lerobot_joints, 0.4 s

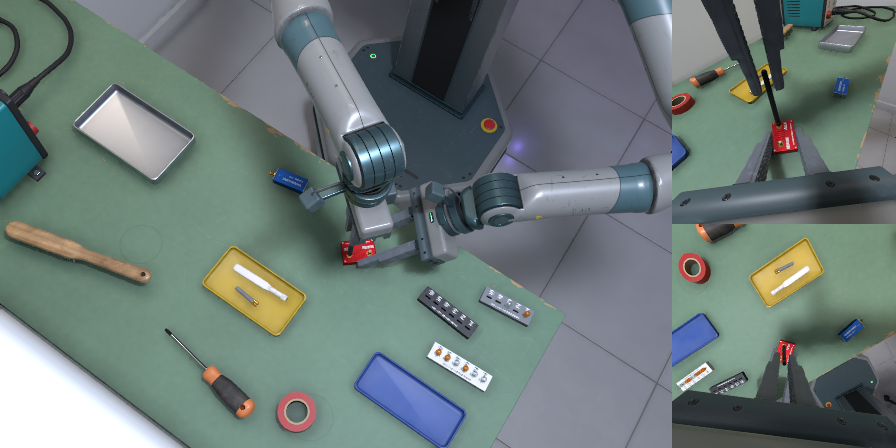R joints 88 -16 -81 42 81 -95 -82, 682 180 121, 0 -1 -100, -65 -76 1, 15. L joints 60 57 -78 110 66 -34 6, 659 195 19, 50 -57 -65, -75 -66 0, 41. Torso joints 654. Camera 1090 346 1156, -36 -18 -92, -57 82 6
{"right_j1.pos": 87.8, "right_j2.pos": -16.2, "right_j3.pos": -80.9, "right_j4.pos": 42.3, "right_j5.pos": 81.2, "right_j6.pos": -95.0, "right_j7.pos": -81.8, "right_grip.pos": 12, "left_j1.pos": 59.7, "left_j2.pos": 57.2, "left_j3.pos": -77.7, "left_j4.pos": 109.7, "left_j5.pos": 65.5, "left_j6.pos": -33.8, "left_j7.pos": 5.9, "left_grip.pos": 32, "t1.pos": 654.4}

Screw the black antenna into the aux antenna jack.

{"right_j1.pos": 88.5, "right_j2.pos": -16.1, "right_j3.pos": -82.4, "right_j4.pos": 42.2, "right_j5.pos": 82.9, "right_j6.pos": -94.4, "right_j7.pos": -139.4, "right_grip.pos": 12, "left_j1.pos": 59.7, "left_j2.pos": 57.2, "left_j3.pos": -77.7, "left_j4.pos": 109.7, "left_j5.pos": 65.7, "left_j6.pos": -33.8, "left_j7.pos": 5.8, "left_grip.pos": 24, "t1.pos": 653.5}
